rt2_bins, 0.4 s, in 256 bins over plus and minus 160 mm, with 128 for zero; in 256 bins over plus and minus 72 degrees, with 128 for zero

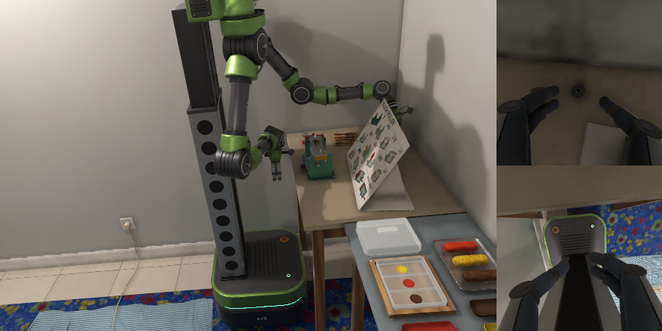R 142 -16 775, -1 -4 -100, 0 -100 4, 28, tips 0 -24 146, 12 22 147, -12 22 147. L 709 60 856, 34 1 -94, 0 -100 -1, 58, tips 0 38 145, 12 -37 147, -12 -37 146. Base. Camera 135 -1433 1659, -7 86 -50, 99 1 -12

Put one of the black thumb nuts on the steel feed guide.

0 128 128 128 128 128 128 197 128 128 128 128 128 128 128 128 128 134 128 109 127 127 128 173 128 125 128 128 129 128 128 129 128 128 128 128
